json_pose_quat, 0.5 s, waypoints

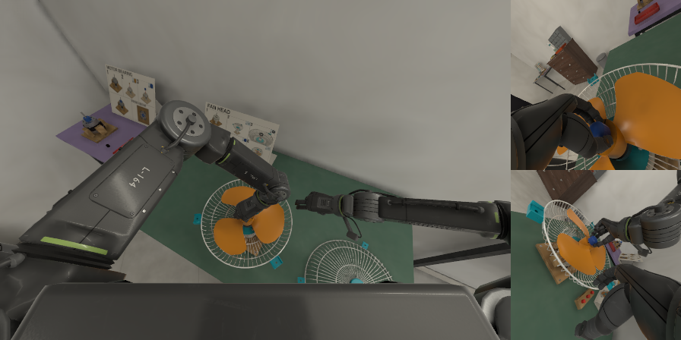R 368 -193 213, 29 2 -96, 25 96 10, 64, tips 13 1 105, 19 77 106, 6 78 106, -8 34 56, -18 33 50. L 361 33 185, 0 1 -100, 28 -96 -1, 23, tips 20 -21 104, 21 -56 104, 5 -59 105, -9 -36 47, -18 -35 42. Base. Head 0 54. Camera 128 -2 790, 58 0 -81, 0 -100 0
{"right": {"position": [0.368, -0.193, 0.213], "rotation": [0.144, 0.131, 0.980, 0.030], "gripper": 0.064, "thumb": [0.013, 0.001, 0.105], "index": [0.019, 0.077, 0.106], "middle": [0.006, 0.078, 0.106], "ring": [-0.008, 0.034, 0.056], "little": [-0.018, 0.033, 0.050]}, "left": {"position": [0.361, 0.033, 0.185], "rotation": [0.003, -0.990, -0.140, -0.001], "gripper": 0.023, "thumb": [0.020, -0.021, 0.104], "index": [0.021, -0.056, 0.104], "middle": [0.005, -0.059, 0.105], "ring": [-0.009, -0.036, 0.047], "little": [-0.018, -0.035, 0.042]}, "base": [0.000, 0.000, 0.000], "head": [0.001, 0.949]}

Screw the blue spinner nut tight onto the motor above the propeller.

{"right": {"rotation": [0.142, 0.136, 0.980, 0.032], "index": [0.020, 0.077, 0.105], "middle": [0.006, 0.079, 0.106], "little": [-0.017, 0.032, 0.049]}, "left": {"position": [0.359, 0.032, 0.185], "rotation": [0.003, -0.885, -0.466, 0.000], "gripper": 0.039, "thumb": [0.013, -0.013, 0.104], "index": [0.020, -0.065, 0.105], "middle": [0.005, -0.065, 0.105], "ring": [-0.009, -0.035, 0.049], "little": [-0.018, -0.035, 0.045]}, "base": [0.000, -0.001, 0.000], "head": [0.004, 0.950]}
